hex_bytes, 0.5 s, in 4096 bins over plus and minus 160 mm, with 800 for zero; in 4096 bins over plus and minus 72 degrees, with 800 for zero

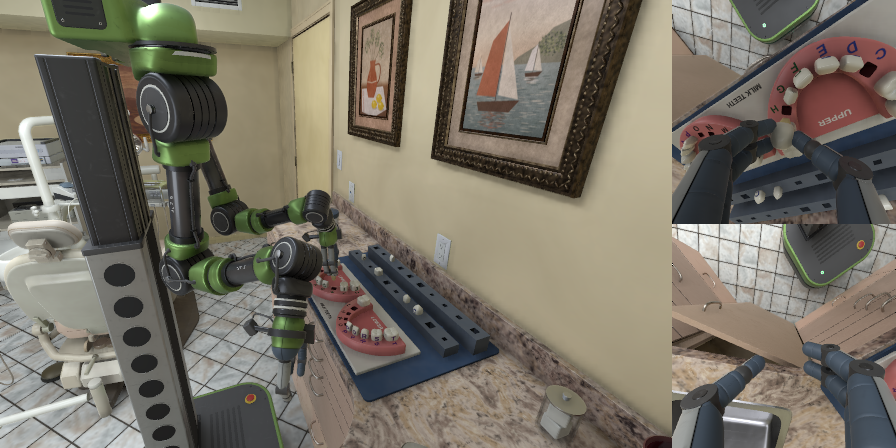R -79 503 446, 0 100 0, 12 0 99, 41, tips 0 -29 146, 12 28 146, -12 28 147. L -1 514 890, 15 98 -11, 24 8 97, 16, tips 0 16 144, 12 -17 146, -12 -17 146. Base. Camera 634, 0 37 93, 100 -1 0

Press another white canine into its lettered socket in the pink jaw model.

800800800800800800AD78008008008008008008008008008458329EB8318197DDFED800800800800800800800800800800800800
